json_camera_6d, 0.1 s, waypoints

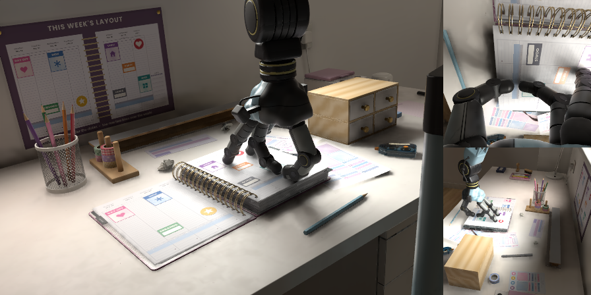R 109 47 779, 9 92 37, -62 -24 75, 7, tips 0 -18 158, 30 116 164, 0 13 160, -30 116 164. Base. Camera 361, -9 -93 -36
{"arm": {"position": [0.109, 0.047, 0.779], "rotation": [-0.779, 0.294, -0.553, -0.621, -0.242, 0.746], "gripper": 0.007, "thumb": [0.000, -0.018, 0.158], "index": [0.030, 0.116, 0.164], "middle": [0.000, 0.013, 0.160], "ring": [-0.030, 0.116, 0.164]}, "base": [0.000, 0.000, 0.000]}

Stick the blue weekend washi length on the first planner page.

{"arm": {"position": [0.110, 0.045, 0.778], "rotation": [-0.780, 0.290, -0.555, -0.620, -0.229, 0.751], "gripper": 0.000, "thumb": [0.000, -0.009, 0.154], "index": [0.030, 0.107, 0.169], "middle": [0.000, 0.001, 0.154], "ring": [-0.030, 0.108, 0.170]}, "base": [0.001, 0.000, 0.000]}
